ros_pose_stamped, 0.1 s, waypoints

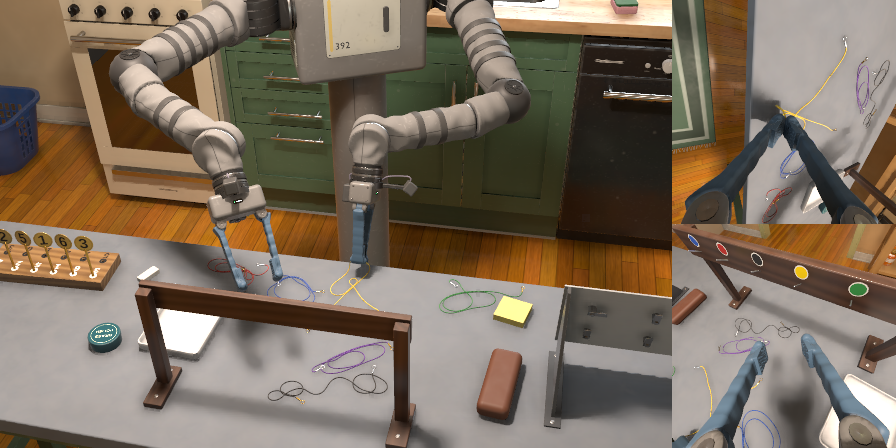R 749 -334 1001, 70 14 -70, 20 -98 0, 50. L 571 -118 863, 44 -22 -87, 78 -38 50, 0. Camera 1907 -356 1965, -79 12 -60, 18 98 -5
right_pose: {position: {x: 0.7489, y: -0.3343, z: 1.0009}, orientation: {x: -0.916, y: -0.093, z: -0.389, w: 0.037}}
right_gripper: {position: 0.0499}
left_pose: {position: {x: 0.5714, y: -0.1177, z: 0.8629}, orientation: {x: 0.820, y: 0.511, z: 0.135, w: 0.218}}
left_gripper: {position: 0.0000}

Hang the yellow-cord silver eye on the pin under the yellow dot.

right_pose: {position: {x: 0.7482, y: -0.3342, z: 1.0009}, orientation: {x: -0.916, y: -0.094, z: -0.389, w: 0.037}}
left_pose: {position: {x: 0.6452, y: -0.1504, z: 0.9049}, orientation: {x: 0.823, y: 0.497, z: 0.140, w: 0.237}}
